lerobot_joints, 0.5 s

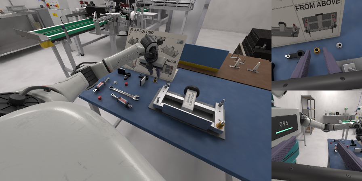R joints 44 34 -18 104 -47 89 -40, 349 -67 316, -40 91 -11, 91 39 -14, 128. L joints 53 49 -38 84 -133 83 35, 630 419 75, 48 13 -87, 28 -96 1, 39. Torso joints 356. Base. Camera 127 61 481, 50 54 -67, 73 -68 0
{"right_j1.pos": 44.2, "right_j2.pos": 33.8, "right_j3.pos": -18.4, "right_j4.pos": 103.8, "right_j5.pos": -46.7, "right_j6.pos": 88.9, "right_j7.pos": -40.0, "right_grip.pos": 100, "left_j1.pos": 53.2, "left_j2.pos": 49.3, "left_j3.pos": -38.4, "left_j4.pos": 84.5, "left_j5.pos": -133.3, "left_j6.pos": 83.0, "left_j7.pos": 34.9, "left_grip.pos": 31, "t1.pos": 355.9, "forward.pos": 0.0, "left.pos": 0.0, "turn_left.pos": 0.0}

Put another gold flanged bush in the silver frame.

{"right_j1.pos": 44.2, "right_j2.pos": 33.8, "right_j3.pos": -18.4, "right_j4.pos": 103.8, "right_j5.pos": -46.7, "right_j6.pos": 88.9, "right_j7.pos": -40.1, "right_grip.pos": 100, "left_j1.pos": 52.1, "left_j2.pos": 48.4, "left_j3.pos": -39.2, "left_j4.pos": 82.1, "left_j5.pos": -134.3, "left_j6.pos": 80.2, "left_j7.pos": 34.3, "left_grip.pos": 31, "t1.pos": 356.0, "forward.pos": 0.0, "left.pos": 0.0, "turn_left.pos": 0.0}
